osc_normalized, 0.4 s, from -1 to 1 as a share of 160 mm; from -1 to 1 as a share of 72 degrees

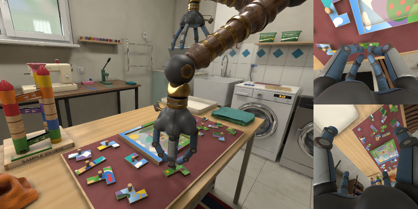R 599 -399 440, 0 0 -100, 0 100 0, 195, tips 0 -110 179, 109 0 179, 0 109 179, -109 0 179. L 437 74 72, 0 0 -100, 34 -94 0, 22, tips 0 21 179, 20 0 178, 0 -20 179, -20 0 179. Camera 261 460 388, 51 -80 -30, -84 -54 3

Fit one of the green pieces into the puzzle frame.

[0.002, 0.002, -0.001, 0.000, 0.000, 0.000, -1.00, 0.000, 0.000, 0.000, 0.000, 0.000, 0.000, 0.000, 0.000, 0.000, 0.000, 0.000, 0.000, -0.004, -0.055, -0.161, 0.000, 0.000, 0.000, 0.78, 0.000, 0.000, 0.000, 0.000, 0.000, 0.000, 0.000, 0.000, 0.000, 0.000, 0.000, 0.000]
